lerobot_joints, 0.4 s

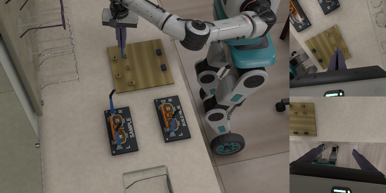R joints 130 38 -98 102 -56 100 -115, 389 -156 246, 0 0 -100, 0 -100 0, 128. L joints 107 27 -96 67 103 -97 -61, 566 186 150, 1 0 -100, 98 -19 1, 5. Torso joints 366. Base. Camera 558 1235 1302, -4 -56 -83, -100 9 -1
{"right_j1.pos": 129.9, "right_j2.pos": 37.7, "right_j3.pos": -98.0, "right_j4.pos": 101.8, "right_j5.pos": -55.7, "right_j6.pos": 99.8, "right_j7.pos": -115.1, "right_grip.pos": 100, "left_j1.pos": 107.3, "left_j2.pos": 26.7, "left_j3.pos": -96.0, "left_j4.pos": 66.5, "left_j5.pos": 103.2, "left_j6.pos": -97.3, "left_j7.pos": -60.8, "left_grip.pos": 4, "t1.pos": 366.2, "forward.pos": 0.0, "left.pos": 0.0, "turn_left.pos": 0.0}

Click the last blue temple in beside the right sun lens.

{"right_j1.pos": 130.0, "right_j2.pos": 37.7, "right_j3.pos": -98.0, "right_j4.pos": 101.8, "right_j5.pos": -55.7, "right_j6.pos": 99.8, "right_j7.pos": -115.1, "right_grip.pos": 100, "left_j1.pos": 109.0, "left_j2.pos": 47.4, "left_j3.pos": -94.1, "left_j4.pos": 88.0, "left_j5.pos": 102.4, "left_j6.pos": -100.3, "left_j7.pos": -92.4, "left_grip.pos": 0, "t1.pos": 365.8, "forward.pos": 0.1, "left.pos": 0.0, "turn_left.pos": 0.0}
